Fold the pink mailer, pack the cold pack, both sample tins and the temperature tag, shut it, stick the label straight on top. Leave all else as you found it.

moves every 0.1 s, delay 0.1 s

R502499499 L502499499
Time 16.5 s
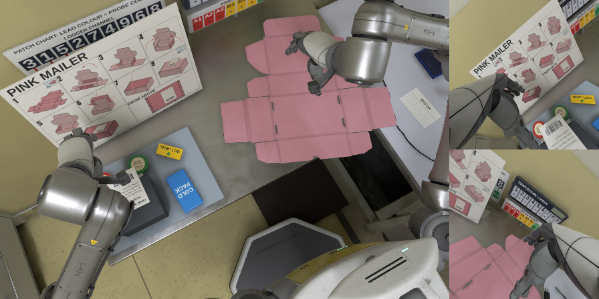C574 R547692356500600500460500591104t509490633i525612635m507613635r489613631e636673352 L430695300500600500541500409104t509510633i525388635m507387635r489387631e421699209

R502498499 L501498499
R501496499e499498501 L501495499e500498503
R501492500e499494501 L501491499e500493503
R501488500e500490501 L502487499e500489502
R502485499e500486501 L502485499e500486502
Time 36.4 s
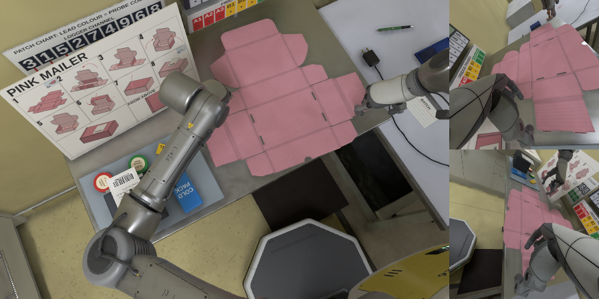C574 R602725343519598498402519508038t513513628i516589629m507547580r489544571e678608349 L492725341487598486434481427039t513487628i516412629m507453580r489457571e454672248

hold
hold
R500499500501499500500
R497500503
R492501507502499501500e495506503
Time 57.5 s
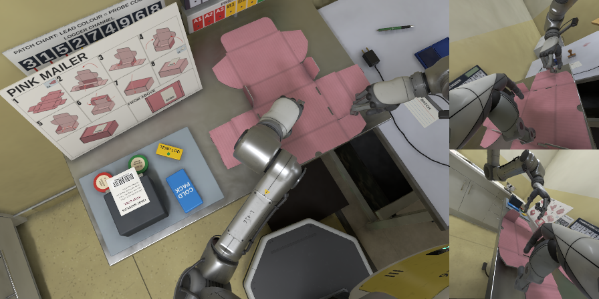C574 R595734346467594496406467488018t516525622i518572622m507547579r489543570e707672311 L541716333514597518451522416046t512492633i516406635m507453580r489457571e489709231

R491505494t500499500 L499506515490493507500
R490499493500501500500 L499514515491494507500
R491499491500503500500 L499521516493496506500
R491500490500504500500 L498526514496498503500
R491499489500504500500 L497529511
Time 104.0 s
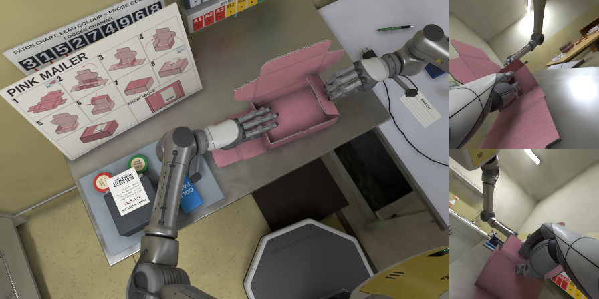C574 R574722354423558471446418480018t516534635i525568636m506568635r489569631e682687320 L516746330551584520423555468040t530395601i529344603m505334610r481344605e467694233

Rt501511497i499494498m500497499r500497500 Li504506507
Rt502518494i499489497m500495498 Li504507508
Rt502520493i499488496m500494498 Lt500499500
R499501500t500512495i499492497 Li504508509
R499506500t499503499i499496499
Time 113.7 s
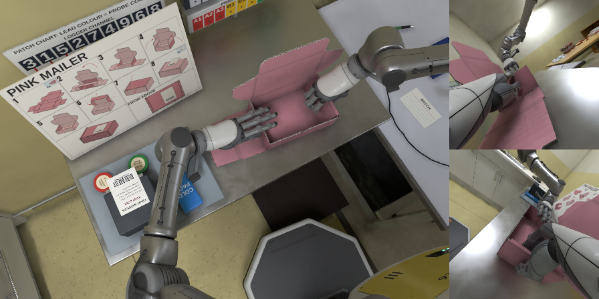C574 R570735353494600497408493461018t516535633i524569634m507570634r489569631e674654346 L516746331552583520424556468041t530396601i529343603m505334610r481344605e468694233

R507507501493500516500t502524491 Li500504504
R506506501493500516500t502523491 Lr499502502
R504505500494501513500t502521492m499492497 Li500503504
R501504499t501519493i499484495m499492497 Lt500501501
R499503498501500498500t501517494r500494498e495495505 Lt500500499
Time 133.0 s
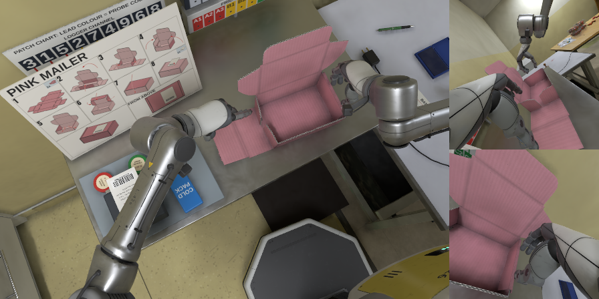C574 R576716354499600502480498598044t514521634i525581635m506581635r488582631e670679334 L503712328529594519420535450074t509510633i517388634m506453580r490456572e447671223

hold
hold
L523499506499502503500
L544500514497505506500
L557499519496506507500
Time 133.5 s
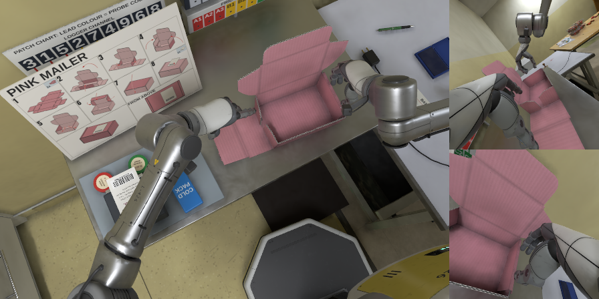C574 R576716354499600502480498598045t514520634i525581635m506581635r488582631e670679334 L508712330527595518419532452074t509510633i517388634m506453580r490456572e448671226

L557499520496506507500
L556499518497506507500
L555499517497506508500
L555500517497505507500
R500500498 L552504517498505507500
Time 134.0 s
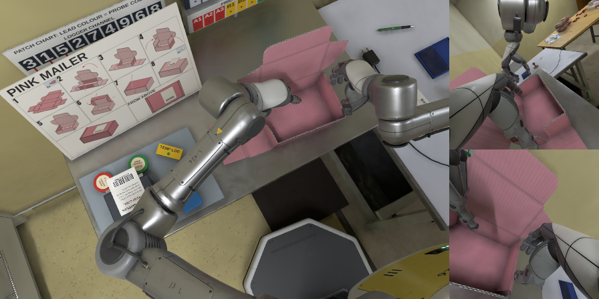C574 R576716355499600502480498598045t514520634i525581635m506581635r488582631e670679334 L536713340516598508410517459074t509510633i517388634m506453580r490456572e458675251

R500506499 L544516514499504505500
R501511499 L532527510499502503500
R500512499 L521535506
R500509498 L514536504
R500508498 L510533502
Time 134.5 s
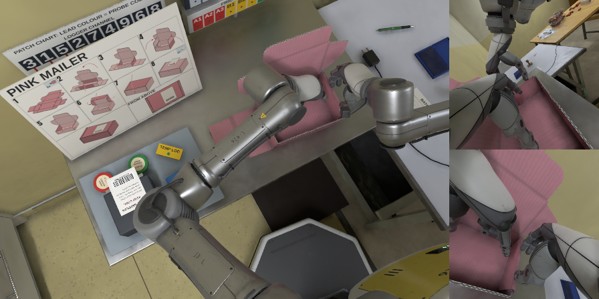C574 R576720355499600502480498598045t514520634i525581635m506581635r488582631e670680332 L554725346509599504408510463074t509510633i517388634m506453580r490456572e472681267

R500511498 L509527502
R500511499 L508516503501500500500
L506507504
R500511500 L505501503
L506500502
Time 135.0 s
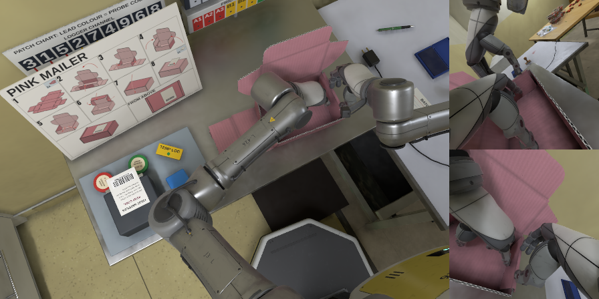C574 R576721354499600501479499598044t514521633i525581635m506581635r488582631e670681332 L558734348509599505408511463073t509510633i517389635m506453580r490456572e479686268

R500515499t500499501
R500518499 Li500495498
Ri501502501 L501500501i500493498
Rt500499502 L501500501i500492497
Li500490497
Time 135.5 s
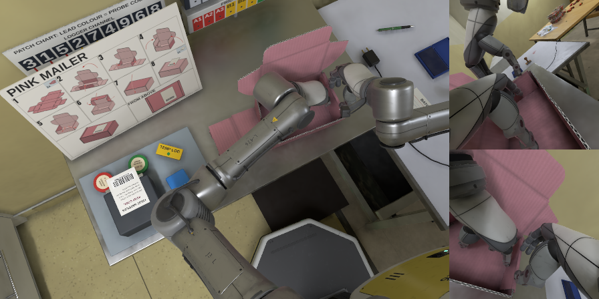C574 R576721355499600501479499598044t514520633i524580635m506581635r488582631e670680332 L560734348510599505408511463071t509510633i516394636m506453580r490456572e480686268

R501519498 Li500489496
Li500488496
Ri501503500 Li500487495
L500499500i500486495
L496499499i500486495
R500517499 L493497497i500486495
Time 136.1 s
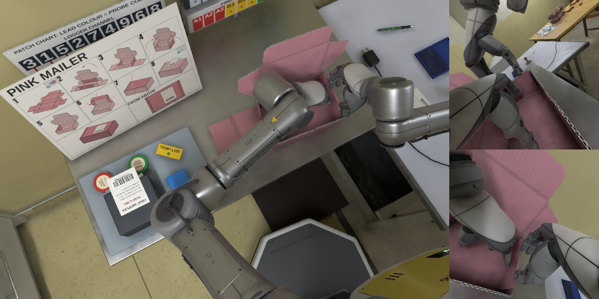C574 R576720354499600500479500598044t514521634i525581635m506581635r488582631e670680332 L559734348509599505408511463072t509510633i516392636m506453580r490456572e479686268

R500506498i501503501e501501499 L494497497i500488495
R501496498503500500500
R500494499 Li500495498
R500494498t500499500i499500500 Li500500501
R501496497502500501500t500501499i499498499 Li500507503
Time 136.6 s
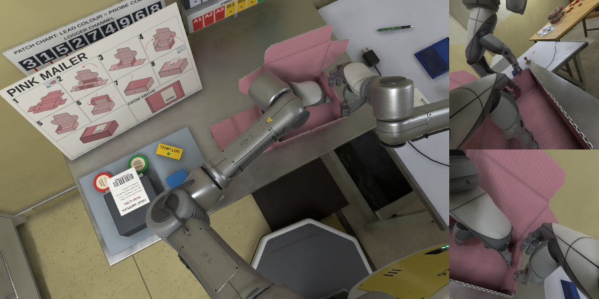C574 R576720355500600501479499598047t513520635i526583636m506581635r488582631e670680333 L557734348510599505408511463078t509510633i517378630m506453580r490456572e478686267

R501498497 Li500508503
Li500506503
hold
Li500502501
hold
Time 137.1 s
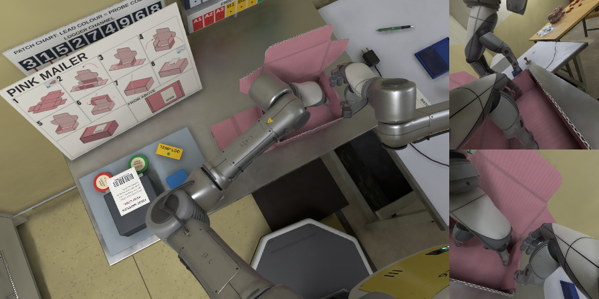C574 R576719354499600503479497598045t514521634i525581635m506581635r488582631e671680333 L557734347510599505408511463074t509510633i517387634m506453580r490456572e477685267

R499499499 L499499499
hold
hold
hold
R502500499505496502500 L501500498
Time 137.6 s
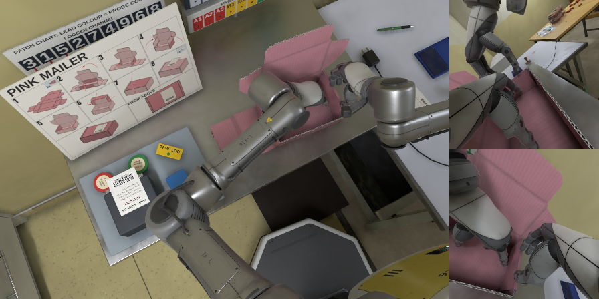C574 R576719355499600503479497598045t514521634i525581635m506581635r488582631e670680333 L557734347510599505408511463074t509510633i517388634m506453580r490456572e477685267

R504500500511493504500 L502500496
R505501500513492505500 L503500495
R506501500514492505500 L503500495
R505501501514491505500 L502500496
R505501501513491505500e522496491 L502500496500499500500
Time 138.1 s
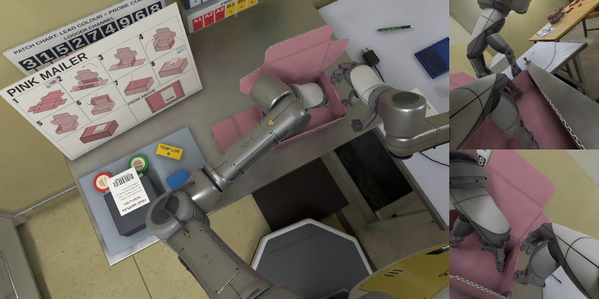C574 R578719356491597521469477592044t514521634i525581635m506581635r488582631e678680329 L558734346510599505408511463074t509510633i517388634m506453580r490456572e477686266

R505502501513491505500e521496491 L502501496
R505503501513492505500e519498490 L502501496
R503507500508495503500 L502500495
R500511498 L502499495
R497508497 L502500496
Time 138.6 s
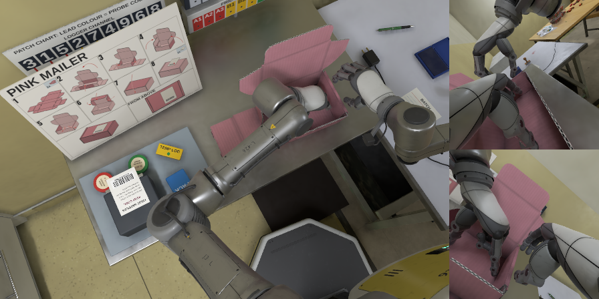C574 R579721357481591537460458581044t514521634i525581635m506581635r488582631e687679324 L559734344510599505408511462074t509510633i517388634m506453580r490456572e478687265

R496503497 L502500496
R497500498 L504500498
L506499500
L508499502
L507498502
